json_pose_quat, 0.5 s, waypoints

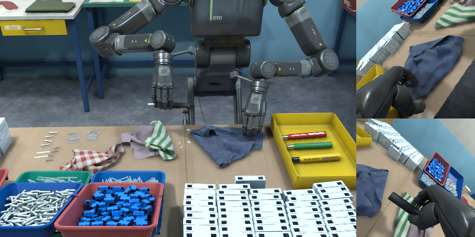R 412 -241 141, 8 1 -100, 100 -1 8, 18, tips 15 27 125, 21 60 125, 4 60 126, -13 59 122, -28 57 109. L 394 54 22, 0 -1 -100, -94 35 -1, 54, tips 15 -13 124, 21 -81 125, 4 -82 125, -12 -82 122, -27 -84 109. Base. Camera 1562 -225 808, -85 1 -53, 2 100 -1
{"right": {"position": [0.412, -0.241, 0.141], "rotation": [0.026, 0.710, 0.703, 0.031], "gripper": 0.018, "thumb": [0.015, 0.027, 0.125], "index": [0.021, 0.060, 0.125], "middle": [0.004, 0.060, 0.126], "ring": [-0.013, 0.059, 0.122], "little": [-0.028, 0.057, 0.109]}, "left": {"position": [0.394, 0.054, 0.022], "rotation": [0.001, 0.571, -0.821, 0.005], "gripper": 0.054, "thumb": [0.015, -0.013, 0.124], "index": [0.021, -0.081, 0.125], "middle": [0.004, -0.082, 0.125], "ring": [-0.012, -0.082, 0.122], "little": [-0.027, -0.084, 0.109]}, "base": [0.000, 0.000, 0.000]}

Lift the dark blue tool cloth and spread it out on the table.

{"right": {"gripper": 0.004, "thumb": [0.016, 0.041, 0.122], "index": [0.021, 0.051, 0.122], "middle": [0.004, 0.058, 0.125], "ring": [-0.012, 0.057, 0.121]}, "left": {"position": [0.394, 0.055, 0.015], "rotation": [0.001, 0.571, -0.821, 0.006], "gripper": 0.053, "middle": [0.004, -0.081, 0.125], "ring": [-0.012, -0.081, 0.122], "little": [-0.027, -0.083, 0.109]}}
